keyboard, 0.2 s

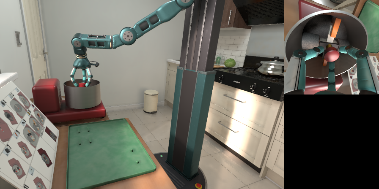R -338 258 944, 4 97 -25, 11 -25 -96, 49, tips 0 -33 152, 28 16 152, -29 16 153. Base. Camera 445, 1 31 95, 100 -4 0

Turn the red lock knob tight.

> k1 q21
